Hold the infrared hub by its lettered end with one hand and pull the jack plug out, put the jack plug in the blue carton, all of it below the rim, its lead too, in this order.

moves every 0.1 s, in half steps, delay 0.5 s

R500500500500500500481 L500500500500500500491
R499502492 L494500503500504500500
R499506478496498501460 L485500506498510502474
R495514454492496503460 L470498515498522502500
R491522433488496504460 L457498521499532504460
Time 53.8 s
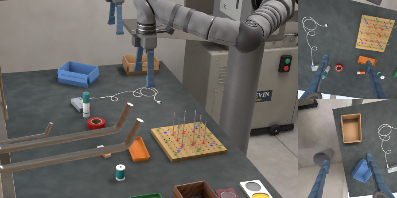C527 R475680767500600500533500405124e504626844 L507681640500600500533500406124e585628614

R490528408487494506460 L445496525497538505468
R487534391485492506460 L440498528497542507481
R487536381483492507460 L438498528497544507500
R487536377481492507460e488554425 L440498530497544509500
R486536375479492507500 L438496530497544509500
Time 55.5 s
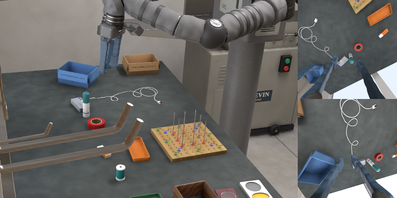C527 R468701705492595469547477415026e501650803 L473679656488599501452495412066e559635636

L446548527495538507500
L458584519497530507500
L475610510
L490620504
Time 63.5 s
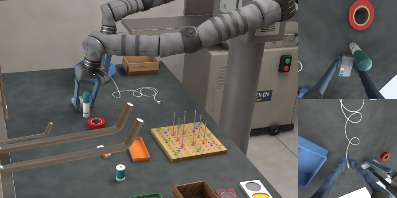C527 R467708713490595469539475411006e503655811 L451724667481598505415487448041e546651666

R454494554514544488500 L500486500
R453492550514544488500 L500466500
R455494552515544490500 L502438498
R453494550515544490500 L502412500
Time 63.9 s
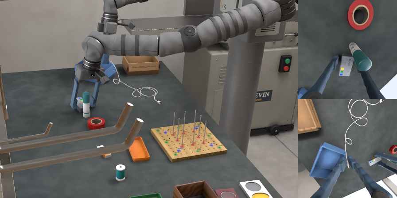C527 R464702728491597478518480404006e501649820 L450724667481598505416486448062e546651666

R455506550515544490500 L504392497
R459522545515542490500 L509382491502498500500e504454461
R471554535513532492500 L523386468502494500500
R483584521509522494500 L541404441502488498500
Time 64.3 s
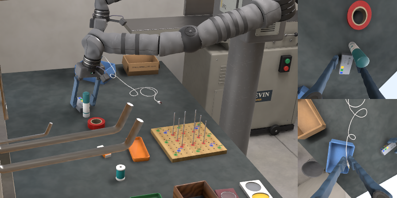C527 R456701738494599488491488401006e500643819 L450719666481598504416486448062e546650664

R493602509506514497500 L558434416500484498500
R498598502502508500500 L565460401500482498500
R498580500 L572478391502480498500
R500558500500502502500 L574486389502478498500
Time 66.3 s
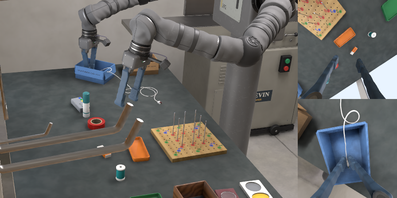C527 R448725747500600500460500409006e501650811 L494684602480598496446486417062e587641615

hold
hold
hold
hold
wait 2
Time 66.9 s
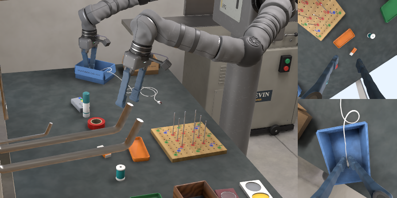C527 R448725747500600500460500409006e501650811 L494684601481598496447486417062e587641615

hold
hold
hold
R500496500
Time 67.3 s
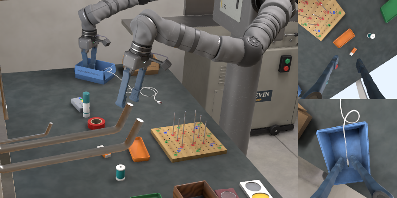C527 R448725747500600500460500409020e501650811 L494684601481598496447486417062e587641615

R500482500
R500464500
R500436500
R500414500
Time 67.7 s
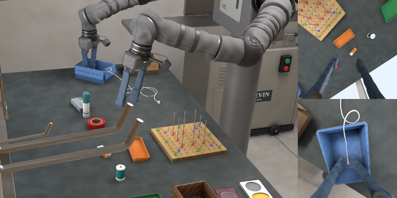C527 R448725747500600500460500409020e501650811 L494684601481598496447486417062e586641615

R502396498500496500500
R505396495500492498500
R516420487500480498500
R529452477500468498500
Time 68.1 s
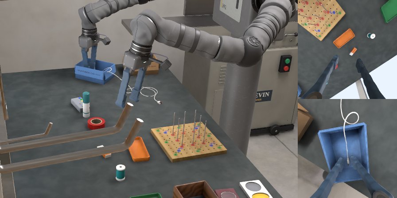C527 R449721747500600500460500409020e500648812 L494684601481598496447486417062e587641615

R540480469500458500500
R541494467500454500503
R541500467502454500500
R541504467502454498500
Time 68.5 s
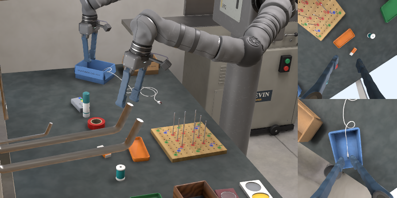C527 R449704746500600500462500407020e498639814 L494684601481598496447486417062e587641615

R541504467500454498500
R541504467500454500500
R541502467500454500500
R541502467500454500500
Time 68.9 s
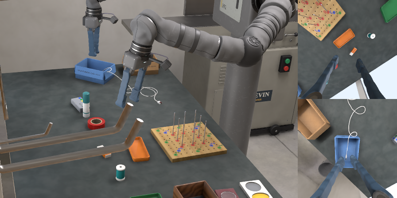C527 R455700741499600500486499401020e498639813 L494684601481598496447486417062e586641615

R541502467500454500500
R541502467500452500503
R541502467500452500500
R541502467500454498500
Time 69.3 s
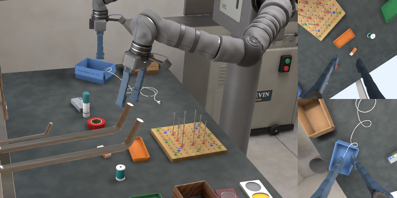C527 R462701736500600500513500401023e499641811 L494684601481598496447486417062e586641615

R542504469500454498500
R541504467500454500503e504518475
R541502467500454500500e506518475
R541502467500454500500
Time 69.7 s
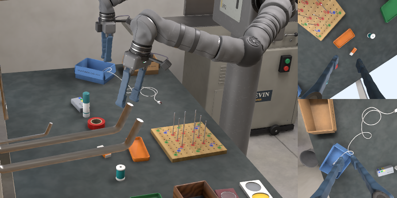C527 R470701730499600500541500409023e499643808 L494684601481598496447486417062e586641615

R541502467500454500500
R541504467500454500500
R541502467500454500503
R539502467500454500500
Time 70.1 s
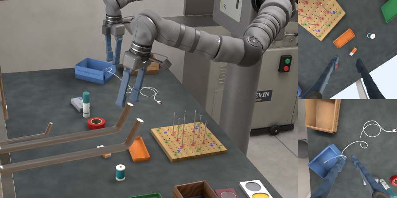C527 R476702725500600500562500421026e499644805 L494684601481598496447486417062e586641615

R541502467500454500500
R541502467500454500500
R541502467500452500500e511518468
R541502467500454500500e511520468
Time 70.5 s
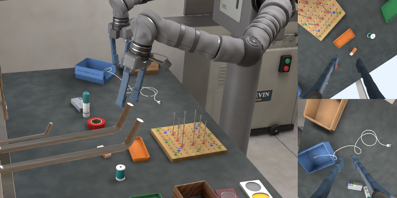C527 R484702719500600500583500444029e501648800 L494684601481598496447486417062e586641615

R541502467500454500500
R541502467500454500503
R541502467500454500500
R542504469500454500500
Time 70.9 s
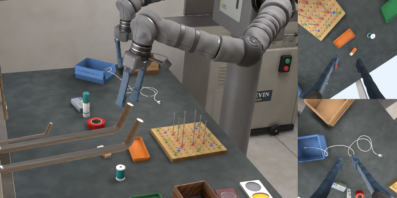C527 R490702714500600500594500466029e502649796 L494684601481598496447486417062e586641615

R542502469500454500500
R542502469500454500500
R541502467500452500500e516518463
R541502467500454500500e518520463
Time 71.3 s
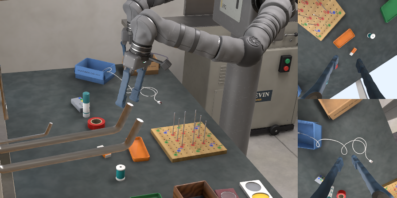C527 R498703707500600500600500497029e504652789 L494684601481598496447486417062e586641615

R541504465500454500500
R543508465500454500500
R547518462500454500500
R551532462500454500500
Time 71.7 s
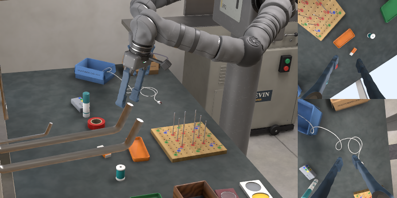C527 R505703702500600500597500525032e506654783 L494684601481598496447486417062e586641615

R552546459500458500500
R550554460500464500500e547552462
R543550467500472500500
R531538477498480500500
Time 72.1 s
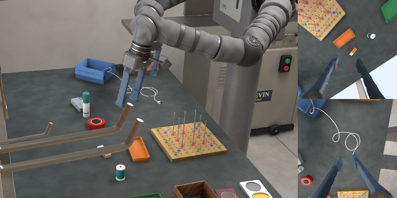C527 R513704696500600500586500551032e510657777 L494684601481598496447486417062e586641615

R516522487
R507510495
hold
hold
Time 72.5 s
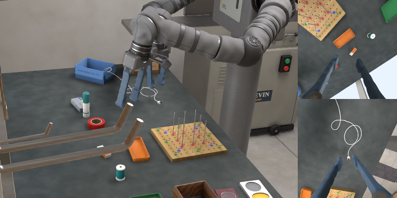C527 R522712689501600501571499570032e517665770 L494684601481598496447486417062e586641615

hold
R498510500500506500500
R498524498500512500500
R498540498500518500500
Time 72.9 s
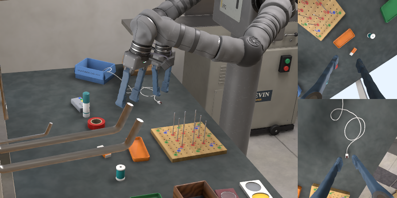C527 R525716687500600500566500575032e519668769 L494684601481598496447486417062e586641615

R500548498500520500500
R500546498
R500540500500508500468
R500526500
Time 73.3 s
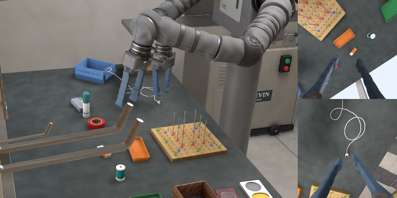C527 R525716687500600500567500574032e520668769 L494684601481598496447486417062e587641615

R500516500
hold
hold
hold
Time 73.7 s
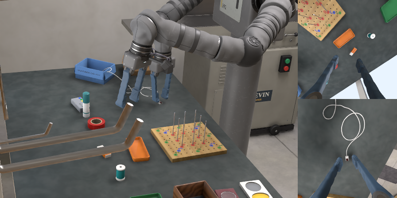C527 R524724686500600500574500567032e522672769 L494684601481598496447486417062e587641615

R500498500
R498484502500502500500
R495466505500506500500
R482444513500516500500e475470508
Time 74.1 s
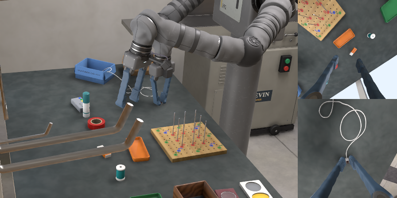C527 R524727686500600500575500566010e523673769 L494684601481598496447486417062e587641615

R469430523500528500500
R458418531502538500500
R453416536502544500500
R449424538502546498500
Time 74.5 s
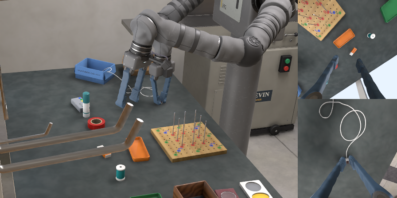C527 R524725687500600500576500565010e522672770 L494684601481598496447486417062e587641615

R449440538502546498500
R449456538500546498500e467460538
R451470538500546500500e473470537
R451482538500546500500e478478538
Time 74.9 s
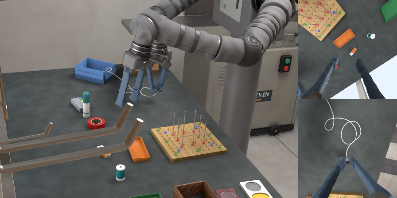C527 R518711691499600500587501549010e514663773 L494684601480598496447486417062e587641615

R449490538500548500500e480480538
R449494538502548500500e482482537
R449494538502548500500
R451494538500546500500
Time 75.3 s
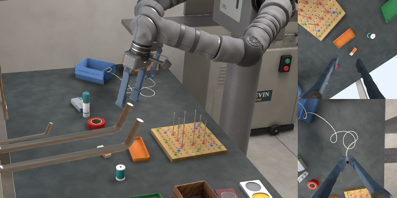C527 R509703698500600500597500523010e508655780 L494684601480598496447486417062e587641615

R449496538500546500500
R449496538500546500500
R449494536500546500500
R451494538500548500500
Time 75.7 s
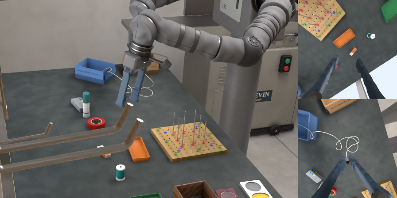C527 R501701705500600500600500495010e504652786 L494684601480598496447486417062e587641615

R451494538500548500500e491490534
R449494538500548500500
R449496536500546500500
R449496538500546500500
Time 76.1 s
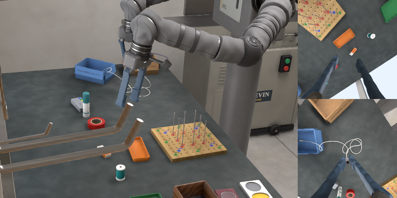C527 R492700711500600500594500467010e502648793 L494684601480598496447486417062e587641615

R451496538500546500500
R451494538500546500500
R451494538500546502500
R449496538500548502500
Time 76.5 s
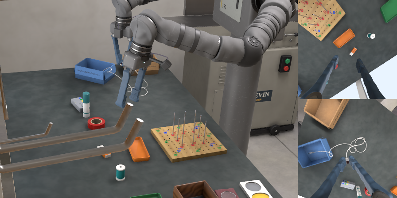C527 R483699718500600500581500442010e500646798 L494684601480598496447486417062e587641615

R448498541500548500500
R444502543500548500500
R440506546500546500500
R435512549500544502500e501504518
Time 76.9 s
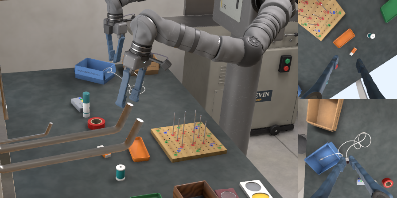C527 R475698724500600500562500421010e499643803 L494684601480598496447486417062e587641615

R431518551500544502500
R431522551500542500500
R435522549500538500500
R448518541500530502500
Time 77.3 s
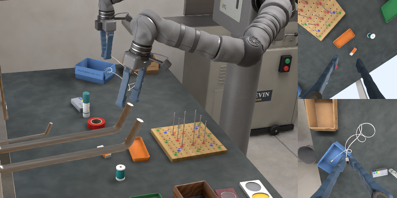C527 R465699731500600500537500407010e499641807 L494684601480598496447486417062e587641615

R460514531500522502500
R478508516
R489504508
hold
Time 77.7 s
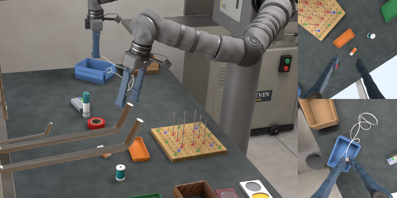C527 R453702740501600500512500401010e499642810 L494684601481598496447486417062e587641615

hold
hold
R502516500
R502534500
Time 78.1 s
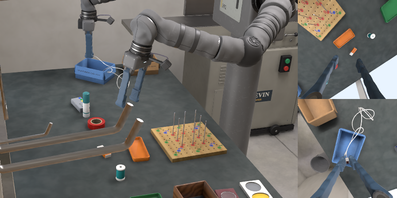C527 R448704744500600500503500400010e499642810 L494684601481598496447486417062e587641615

R502560500
R502572498
R502574500
R502566500
R502556500
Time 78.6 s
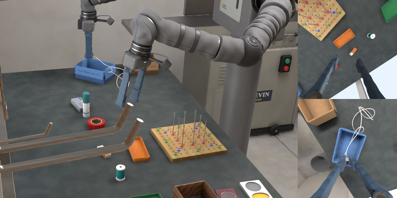C527 R448705744500600500503500400010e499643810 L494684601481598496447486417062e587641615

R500544500498500500512
R500528500
hold
hold
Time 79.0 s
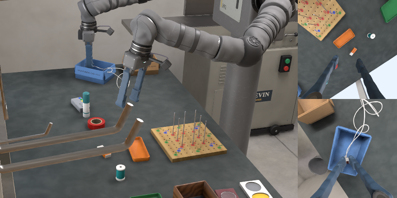C527 R449718744500600500503500400010e501650809 L494684601481598496447486417062e587641615

hold
hold
hold
hold
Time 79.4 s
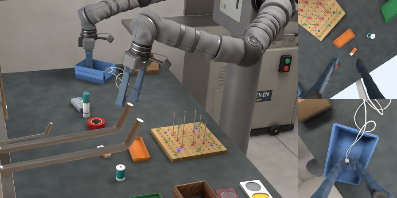C527 R449724744500600500503500400022e502653808 L494684601481598496447486417062e587641615

hold
hold
hold
hold
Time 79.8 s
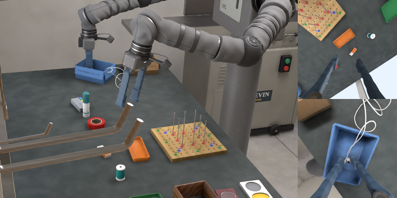C527 R449724744500600500503500400022e502653808 L494684601481598496447486417062e587641615

hold
hold
hold
hold
